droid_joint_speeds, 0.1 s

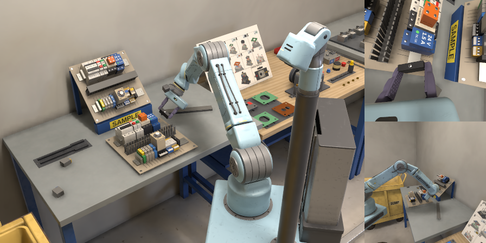R joints 62 51 0 83 29 79 -11, 457 -445 92, 58 43 -69, 81 -34 47, 47. Torso joints 529. Base. Camera 60 1122 1089, 16 -82 -55, -98 -18 -3

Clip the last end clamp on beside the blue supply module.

[-0.04, 0.19, -0.08, -0.24, -0.07, 0.45, 0.54, 0.49, 0.000, 0.000, 0.000, 0.00]
